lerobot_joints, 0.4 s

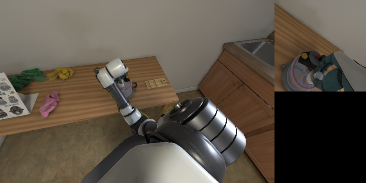R joints 19 0 113 -25 -100 28, 466 -299 189, 0 -3 -100, 77 -64 2, 15, tips 16 30 124, 24 61 125, 6 60 125, -10 43 56, -22 41 51. Torso joints 456. Base. Head -43 53. Camera 46 -54 690, 44 -41 -80, -68 -73 0
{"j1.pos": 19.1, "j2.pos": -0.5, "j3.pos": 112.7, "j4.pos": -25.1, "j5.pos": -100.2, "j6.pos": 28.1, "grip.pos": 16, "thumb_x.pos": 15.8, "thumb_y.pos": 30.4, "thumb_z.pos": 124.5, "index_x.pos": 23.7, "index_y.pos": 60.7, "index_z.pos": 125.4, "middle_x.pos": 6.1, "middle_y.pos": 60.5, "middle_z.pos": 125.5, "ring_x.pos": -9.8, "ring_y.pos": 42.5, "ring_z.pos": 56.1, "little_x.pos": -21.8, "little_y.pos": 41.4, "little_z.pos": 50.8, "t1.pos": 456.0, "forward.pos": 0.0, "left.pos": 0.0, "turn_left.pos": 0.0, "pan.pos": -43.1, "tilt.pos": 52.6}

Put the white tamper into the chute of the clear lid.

{"j1.pos": 18.9, "j2.pos": -0.2, "j3.pos": 112.8, "j4.pos": -24.8, "j5.pos": -100.2, "j6.pos": 28.3, "grip.pos": 0, "thumb_x.pos": 16.9, "thumb_y.pos": 39.6, "thumb_z.pos": 122.3, "index_x.pos": 23.0, "index_y.pos": 56.4, "index_z.pos": 124.4, "middle_x.pos": 5.8, "middle_y.pos": 56.5, "middle_z.pos": 123.5, "ring_x.pos": -9.9, "ring_y.pos": 42.7, "ring_z.pos": 56.0, "little_x.pos": -21.4, "little_y.pos": 41.5, "little_z.pos": 50.8, "t1.pos": 456.0, "forward.pos": -0.1, "left.pos": 0.0, "turn_left.pos": 0.0, "pan.pos": -42.9, "tilt.pos": 52.6}
